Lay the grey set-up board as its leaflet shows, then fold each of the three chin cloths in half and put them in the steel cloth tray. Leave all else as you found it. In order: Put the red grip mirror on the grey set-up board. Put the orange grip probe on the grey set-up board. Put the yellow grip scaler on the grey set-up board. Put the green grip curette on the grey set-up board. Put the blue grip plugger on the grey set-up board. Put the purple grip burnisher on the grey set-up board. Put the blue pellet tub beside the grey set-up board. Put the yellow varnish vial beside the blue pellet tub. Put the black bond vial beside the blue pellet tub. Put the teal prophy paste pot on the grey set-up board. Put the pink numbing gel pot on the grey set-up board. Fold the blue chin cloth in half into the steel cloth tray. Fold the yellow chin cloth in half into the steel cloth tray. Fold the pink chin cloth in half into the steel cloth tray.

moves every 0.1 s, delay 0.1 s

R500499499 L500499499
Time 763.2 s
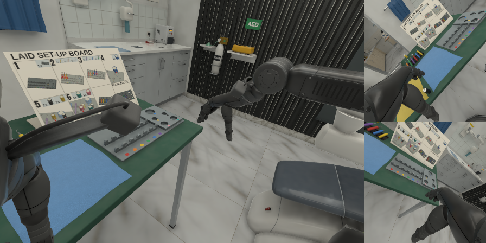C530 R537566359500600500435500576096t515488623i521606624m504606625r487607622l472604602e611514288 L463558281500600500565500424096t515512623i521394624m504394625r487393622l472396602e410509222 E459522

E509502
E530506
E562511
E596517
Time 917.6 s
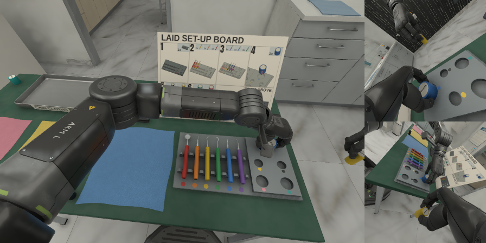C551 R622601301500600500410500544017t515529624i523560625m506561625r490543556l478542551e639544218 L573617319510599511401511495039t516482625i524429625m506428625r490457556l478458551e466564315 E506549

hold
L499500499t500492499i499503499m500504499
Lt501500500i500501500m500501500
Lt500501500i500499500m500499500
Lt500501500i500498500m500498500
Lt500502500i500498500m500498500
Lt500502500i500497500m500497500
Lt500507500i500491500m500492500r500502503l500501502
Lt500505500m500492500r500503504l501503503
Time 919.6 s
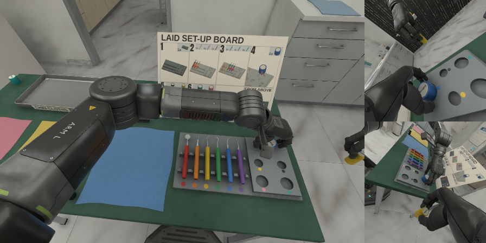C551 R622601301500600500410500544017t515529624i523560625m506561625r490543556l478542551e639544218 L573617319510599511401511495058t514490624i524417625m506417625r490460566l479461559e466565315 E506549

R490499500500499500500 L497478499
R485499500500497500500 L495467498500500501500
R482499500500497500500 L484468497499501501500
R480499500500497500500 L468478495497502503500
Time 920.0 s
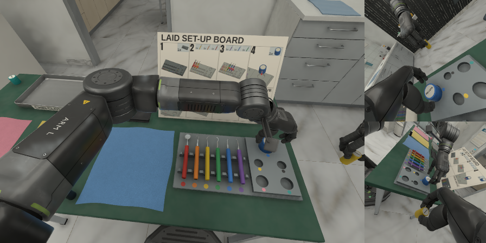C551 R618602301500600500409500541017t515529624i523560625m506561625r490543556l478542551e639545218 L571607319509599511401510495058t514490625i524417625m506417625r490460566l479461560e464561316 E506549

R479500501500497500500 L454489494496502504500
R479500501500497500500 L450493492496503504500
R479500501500496500500 L449494492496503504500e459494502
R480499501500496500500 L450495492495503504500e459494499
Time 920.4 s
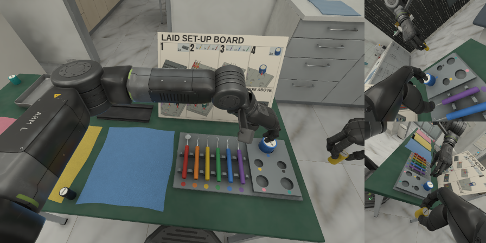C551 R610602302500600500407500538017t515529624i523560625m506561625r490543556l478542551e640546220 L553603316505600506400505499058t514490625i524417625m506417625r490460566l479461560e450557319 E506549

R481500501500497500500 L450495491496503504500e459495497
R480500501500497500500 L449496490496503504500e457497494
R480500500500497500500 L449498489497503503500e456498492
R479499501500497500500 L449498488499503501500e454499488
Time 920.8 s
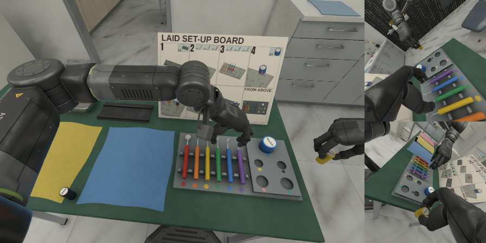C551 R602603302500600500406500533017t515529624i523560625m506561625r490543556l478542551e640550222 L532601312500600501400500502058t514490625i524417625m506417625r490460566l479461560e432556318 E506549

R480500501 L449500487500504501500e454501485
R480499501 L449499486499504500500e453500480
R480500500 L449500486499504500500
R479500500500499500500 L448499487500504500500
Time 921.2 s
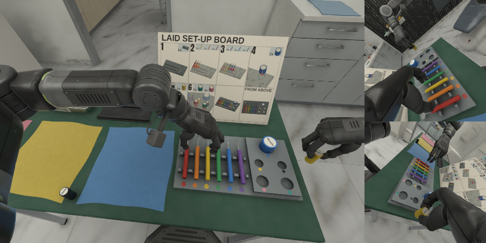C551 R594603303500600500405500531017t515529624i523560625m506561625r490543556l478542551e640553225 L512601307500600500400500507058t514490625i524417625m506417625r490460566l479461560e413555311 E506549

R480500501 L449500487499504501500
R480500502 L449500487499504501500
R480500501 L450500486
R480500501501499500500 L449500486500503500500
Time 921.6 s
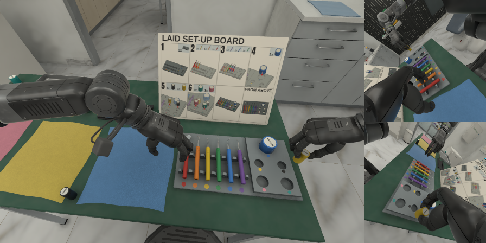C551 R586604304500600499405500530017t515529624i523560625m506561625r490543556l478542551e640556229 L491601302500600500401500513058t514490625i524417625m506417625r490460566l479461560e393556298 E506549

R479499501 L449499486500504500500
R480500501 L450499487499504501500
R480500501 L450500488499504501500
R481500501 L450500488499504501500
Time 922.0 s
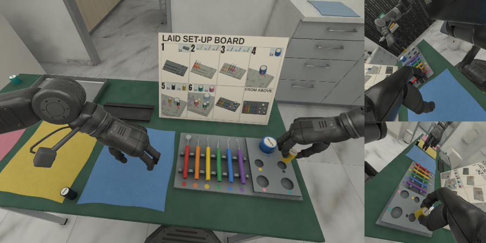C551 R578604304500600500404500529017t515529624i523560625m506561625r490543556l478542551e640560233 L470601296500600500402500517058t514490625i524417625m506417625r490460566l479461560e377554278 E506549

R480500501500499500500 L450500487500504500500
R480501502 L450499487500504500500
R481501502 L450500488499503501500
R482502501 L450500488499503501500
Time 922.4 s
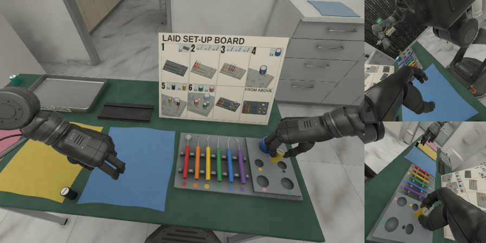C551 R570604305500600500404500528017t515529624i523560625m506561625r490543556l478542551e639565238 L450601291500600501403500523058t514490625i524417625m506417625r490460566l479461560e368550254 E506549

R484504501500499500500 L451501488500504500500e497493452
R487506501 L451503488500504500500
R491508501 L458509489
R496510501 L469517490499501501500
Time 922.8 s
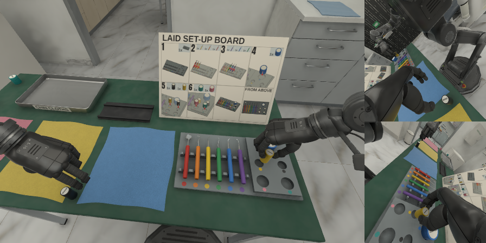C551 R564606305500600500404500528017t515529624i523560625m506561625r490543556l478542551e637569243 L429602285501600501404500527058t514490625i524417625m506417625r490460566l479461560e366547233 E506549

R499510501 L483520493
R501508501 L493516497
R501505501 L498510500
hold
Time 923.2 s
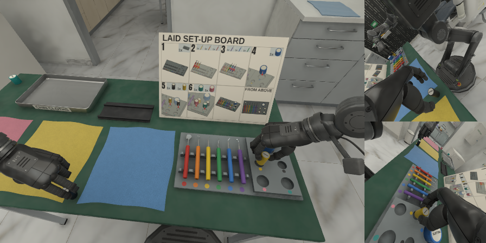C551 R563610305500600500404500527017t515529624i523560625m506561625r490543556l478542551e636570243 L423609283500600500404500528058t514490625i524417625m506417625r490460566l479461560e367545227 E506549

hold
R500499501
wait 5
R502500501 L502500502
L502500503
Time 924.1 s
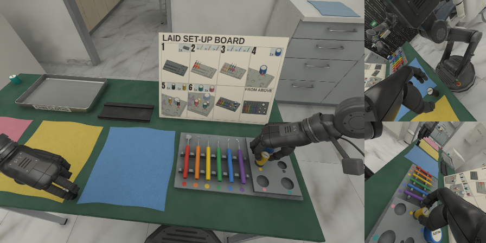C551 R563610305500600500404500527017t515529624i523560625m506561625r490543556l478542551e636570243 L423609283500600500404500528058t514490625i524417625m506417625r490460566l479461560e367545227 E506549

hold
R501500501
hold
hold
R500500501
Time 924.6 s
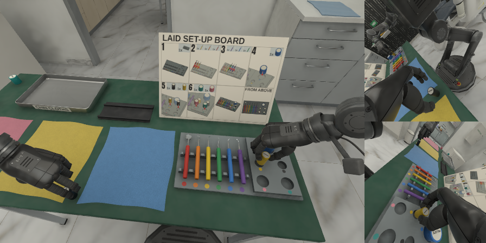C551 R564610305500600500404500527017t515529624i523560625m506561625r490543556l478542551e636570243 L423610283500600500404500528058t514490625i524417625m506417625r490460566l479461560e367545228 E506549

R500501501
R500502501
R500503501
R500503501
R500502501
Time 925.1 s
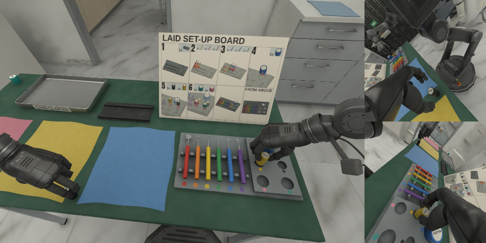C551 R563611306500600500404500527017t515529624i523560625m506561625r490543556l478542551e636571243 L423610283500600500404500528058t514490625i524417625m506417625r490460566l479461560e367545228 E506549

R500502500
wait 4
R500500501
R500501501
R500502501
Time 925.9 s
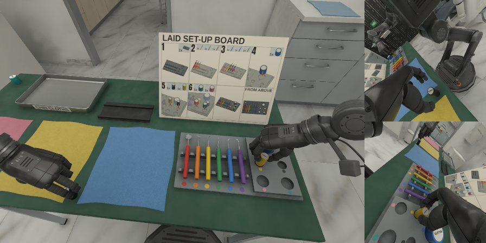C551 R563612305500600500404500527017t515529624i523560625m506561625r490543556l478542551e636571243 L423610283500600500404500528058t514490625i524417625m506417625r490460566l479461560e367545228 E506549

R501502501
R501502501
hold
R500500500
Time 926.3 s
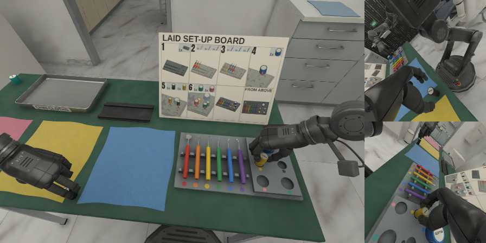C551 R563613306500600500404500527017t515529624i523560625m506561625r490543556l478542551e636571243 L423610283500600500404500528058t514490625i524417625m506417625r490460566l479461560e367545228 E506549

hold
hold
Rt501514496i500494498m500494498
hold
R501501501
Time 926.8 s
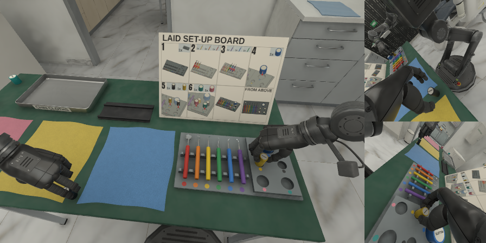C551 R563613305500600500404500527017t515529624i524560625m506561625r490543556l478542551e636571243 L423610283500600500404500528058t514490625i524417625m506417625r490460566l479461560e367545228 E506549

hold
R500503501
R500504501
R500504500
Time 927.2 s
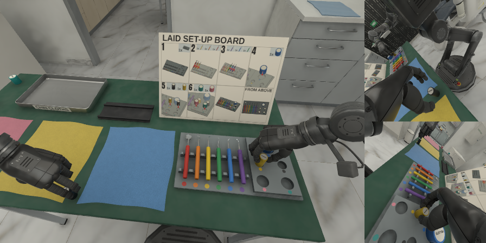C551 R563614306500600500404500528017t515529624i524560625m506562626r490543556l478542551e636571243 L423610283500600500404500528058t514490625i524417625m506417625r490460566l479461560e367545228 E506549

R500503500
hold
R501501501
hold
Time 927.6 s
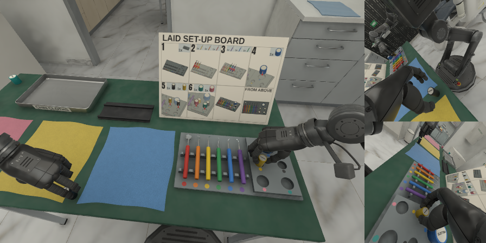C551 R563615305500600500404500527017t515529624i524560625m506562626r490543556l478542551e636572243 L423610283500600500404500528058t514490625i524417625m506417625r490460566l479461560e367545228 E506549

hold
Rt501510497i499495498m499495498 L501501501t501498500i500503500m500503500
Rt500503499i500498499m500498499 L501502500t501496500i500505500m500505500
Rt500499500i500501500m500501500 L501504500i500505500m500505500
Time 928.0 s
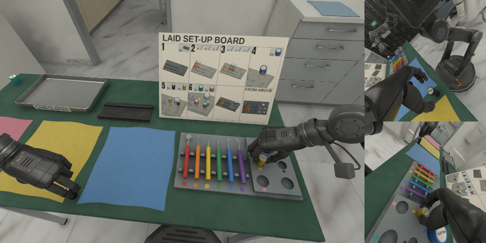C551 R563615306500600500404500527017t515529624i524560625m506562626r490543556l478542551e636572243 L423610283500600500404500528056t515489625i524419625m506418626r490460566l479461560e367545228 E506549

Rt500499500 L501506500t500496500i500505500m500505500
Rt500499500i500502500m500502500 L500507501t500496500
Rt500498500i500503500m500503500 L500508501t500496500
Rt500494500i500508500m500507500r500499501l500499501 L500508500t500498499m500502499
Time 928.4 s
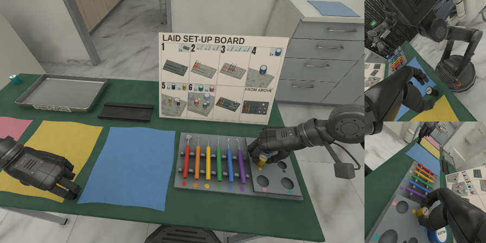C551 R563615305500600500404500527021t515527624i525562625m506564626r490543556l478542551e636572243 L423613283500600500404500528045t515484625i524424625m506424625r490460566l479461560e367545228 E506549

Rt500494500i499508500m500508500r500500503 L501508500t500493499i499504500m500504499r500500499l500500499
Rt500497500m500505500r500499504l501498505 L501507500t500499500i500501500m500501500r500500501l501500500
Rr500497505l501499503 L500505501i500499500m500499500r500500501l501500500
Rr500498506l501499505 L500503501
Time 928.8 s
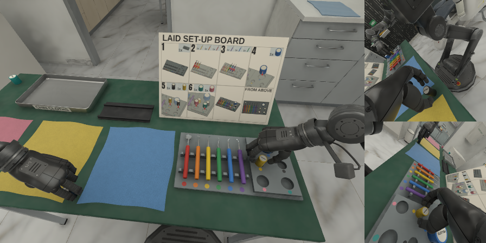C551 R563615305500600500404500527034t515522624i524571625m506571626r490542560l478540554e636572242 L423616283500600500404500528039t515480624i524426625m506426625r490460566l479461559e366545229 E506549

Rl500499504 L500502500m500499500
Rr500500503l500499504
Rr500500502
hold
hold
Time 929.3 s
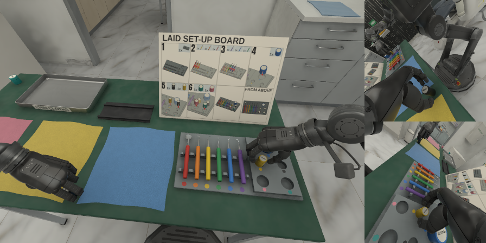C551 R563615305500600500404500527034t515522624i524571625m506571626r490540566l478539559e636572243 L423617283500600500404500528042t515481624i524425625m506425625r490460567l479461560e366545230 E506549

Lt500495500i500505500m500504500
hold
Lt500495500i500505500m500504500
Lt500496500i500505500m500504500
Lt500496500i500505500m500504500
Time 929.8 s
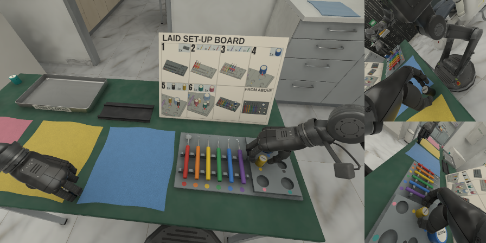C551 R563615305500600500404500527034t515522624i524571625m506571626r490540566l478539560e636572243 L423617283500600500404500528031t515476624i524430625m506429625r490460567l479461560e366545230 E506549

Lt500496500i500505500m500504500
Lt500495500i500505500m500504500
Lt500495500i500505500m500504500
Lt500495500i500505500m500504500
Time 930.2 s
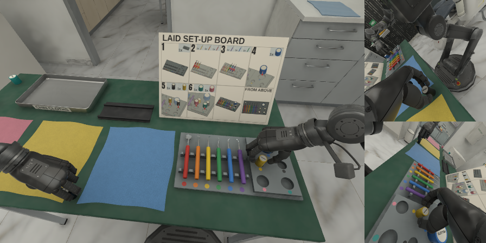C551 R563615305500600500404500527034t515522624i524571625m506571626r490540566l478539560e636572243 L423617283500600500404500528021t515471625i524437625m506435625r490460567l479461560e366545230 E506549

Lt500501500i499500500m500504500
Lt500497499i499502499m500501500r500500499
Lt500490498i499504499m500502499r500500498l500500499
Lt501487496i500506498m500503498r500500497l500500497
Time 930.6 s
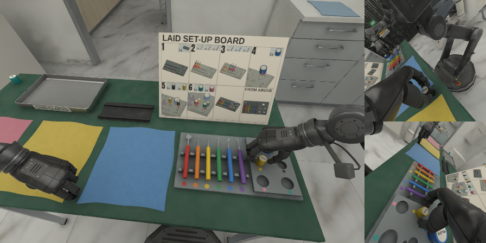C551 R563615305500600500404500527034t515522624i524571625m506571626r490540566l478539560e636572243 L423617283500600500404500528019t515471625i523438625m506437625r490460566l479461560e366545230 E506549

Lr500500497
Lt501489497i499507498m500505498r500500497l501500497
Lr500500497
Lr500500497l501499498
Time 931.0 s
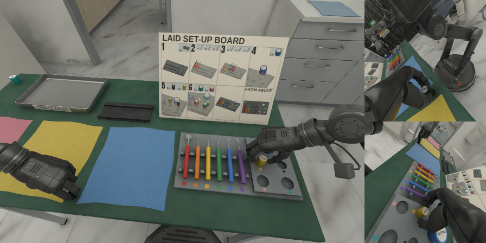C551 R563615305500600500404500527034t515522624i524571625m506571626r490540566l478539560e636572242 L423617283500600500404500528017t515469624i524438625m507436625r490460562l479461556e366545230 E506549

Lr500500497l500500498
hold
R500497501 L501496501r500499497l500500498
R500492500 L501490501
R501483500 L502481501
